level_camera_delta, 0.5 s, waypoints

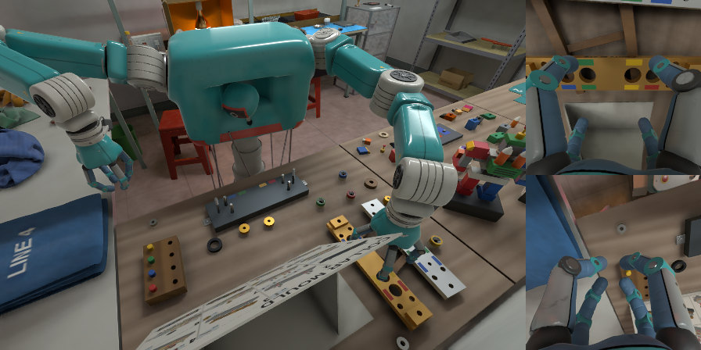R -359 393 409, 0 100 0, 82 0 -57, 24, tips 0 -18 123, 19 0 123, 0 19 123, -19 0 123. L 240 487 271, 0 100 0, 94 0 -34, 99, tips 0 57 123, 56 0 123, 0 -56 123, -56 0 123. Base. Camera 576, -2 68 73, 100 3 0

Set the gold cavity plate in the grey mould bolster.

R500500500500500500501t500500500i500500500m500499500r500500500 L499564505500500500501t500500500i500500500m500500500r500500500 B500500500
